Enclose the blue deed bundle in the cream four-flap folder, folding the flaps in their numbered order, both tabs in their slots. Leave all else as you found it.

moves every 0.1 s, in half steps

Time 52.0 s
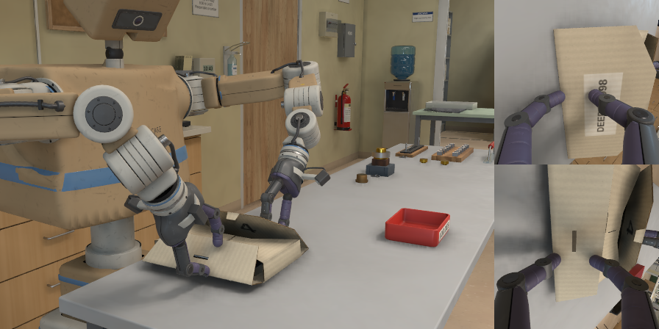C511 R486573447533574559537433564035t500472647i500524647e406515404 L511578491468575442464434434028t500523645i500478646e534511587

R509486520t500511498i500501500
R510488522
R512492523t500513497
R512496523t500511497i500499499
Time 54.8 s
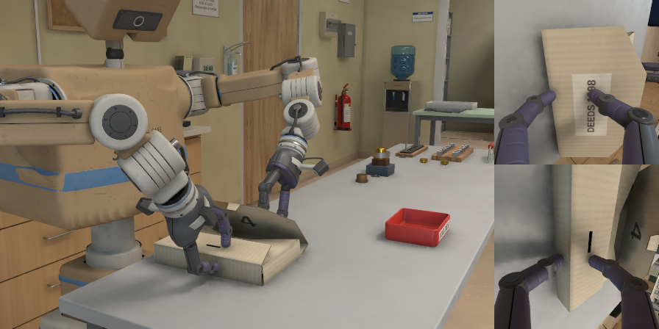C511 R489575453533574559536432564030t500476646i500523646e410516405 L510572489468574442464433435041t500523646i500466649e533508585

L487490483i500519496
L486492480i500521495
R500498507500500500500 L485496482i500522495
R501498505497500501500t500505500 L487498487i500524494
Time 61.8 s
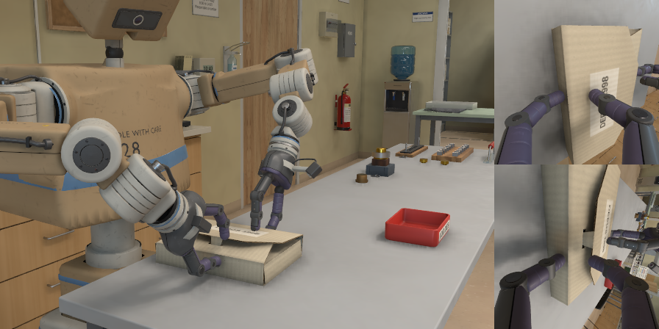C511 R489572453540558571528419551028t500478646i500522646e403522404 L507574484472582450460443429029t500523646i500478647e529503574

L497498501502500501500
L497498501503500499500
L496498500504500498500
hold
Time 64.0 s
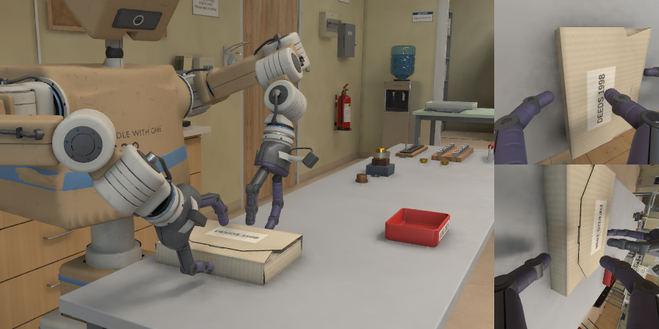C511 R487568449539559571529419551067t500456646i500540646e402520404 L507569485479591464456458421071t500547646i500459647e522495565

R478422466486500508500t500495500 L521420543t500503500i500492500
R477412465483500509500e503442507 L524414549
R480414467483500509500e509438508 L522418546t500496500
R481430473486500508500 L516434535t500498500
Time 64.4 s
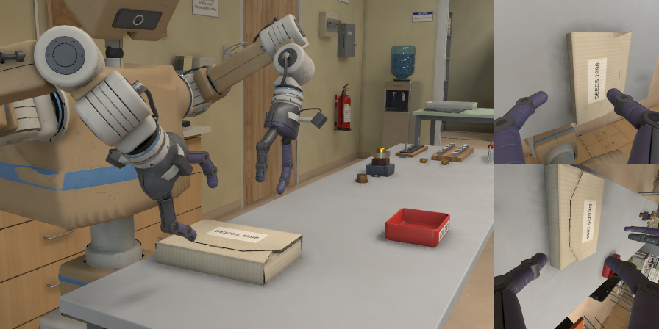C511 R482550441537568563533427560073t500455646i500544646e400509404 L512552494480591463456458421074t500545646i500455647e522485576

R487454483491498507500 L511458525
R493474491 L506476513
hold
hold
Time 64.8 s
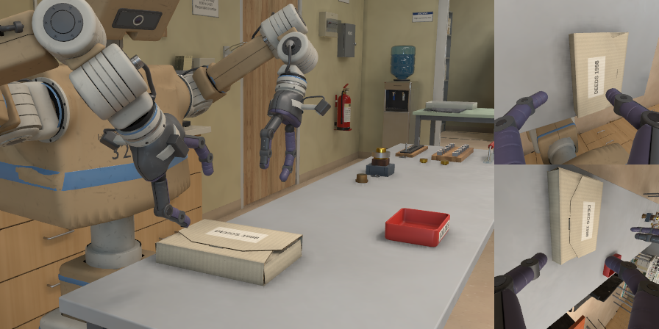C511 R481546439534571562534429562073t500455646i500544646e402505405 L513548496480591464456458421073t500545646i500455647e521482578

hold
hold
L498498503
hold
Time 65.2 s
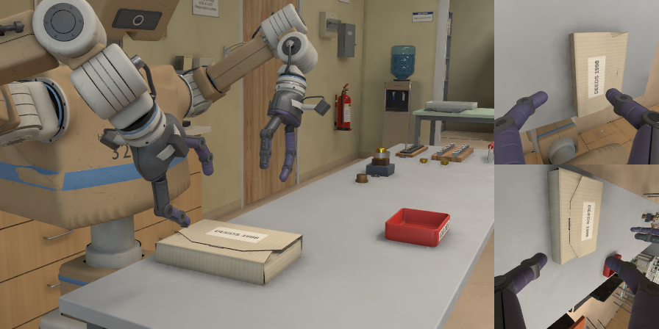C511 R481546439534571562534429562073t500455646i500544646e402505405 L513548496480591464456458421073t500545646i500455647e521482578

hold
hold
hold
hold
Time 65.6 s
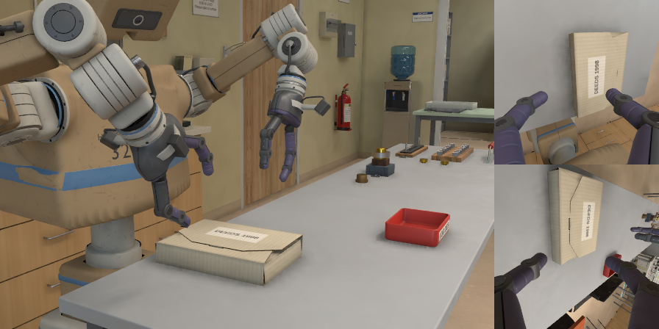C511 R481546439534571562534429562073t500455646i500544646e402505405 L513548496480591464456458421073t500545646i500455647e521482578

done
